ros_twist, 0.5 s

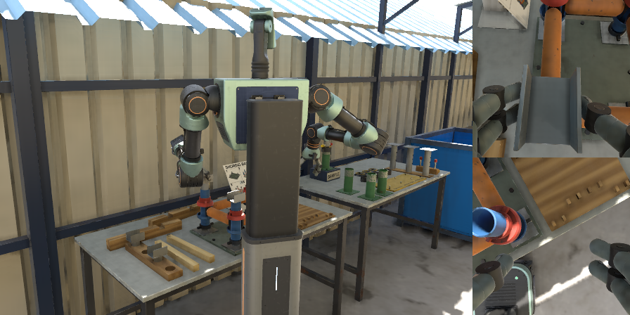R 421 -389 319, 29 0 -96, 0 -100 0, 73, tips 0 -46 145, 12 45 147, -12 45 147. L 546 116 297, 26 -54 -80, -90 -44 0, 45, tips 0 30 145, 12 -32 146, -12 -32 147. Base. Camera -1342 473 827, 94 -26 -22, -27 -96 1

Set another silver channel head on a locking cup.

right_twist: {linear: {x: 0.000, y: 0.000, z: 0.000}, angular: {x: 0.00, y: 0.00, z: 0.00}}
right_gripper: {position: 0.073}
right_thumb: {thumb_x: 0.000, thumb_y: 0.000, thumb_z: 0.000}
right_index: {index_x: 0.000, index_y: 0.000, index_z: 0.000}
right_middle: {middle_x: 0.000, middle_y: 0.000, middle_z: 0.000}
left_twist: {linear: {x: -0.001, y: -0.003, z: -0.067}, angular: {x: 0.03, y: 0.01, z: 0.00}}
left_gripper: {position: 0.032}
left_thumb: {thumb_x: 0.000, thumb_y: 0.054, thumb_z: 0.021}
left_index: {index_x: 0.000, index_y: -0.042, index_z: 0.013}
left_middle: {middle_x: 0.000, middle_y: -0.042, middle_z: 0.013}
cmd_vel: {linear: {x: 0.000, y: 0.000}, angular: {z: 0.000}}
